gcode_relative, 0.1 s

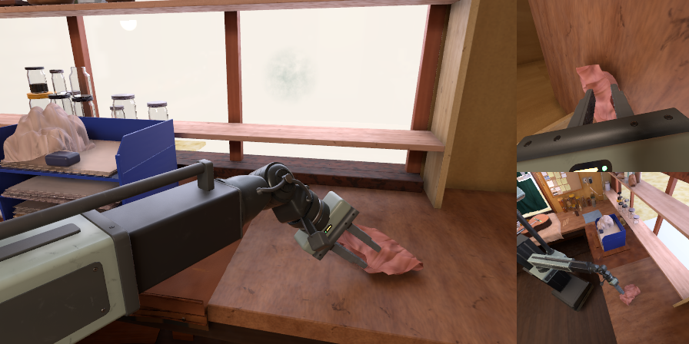R 878 129 45, 74 -20 -64, -62 17 -77, 30. Camera 399 -256 425, 49 80 -34, 85 -53 -1

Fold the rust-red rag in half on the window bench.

G91 G1 X0.7 Y0.1 Z-1.3 A0.2 B0.6 C0.0 S30.0
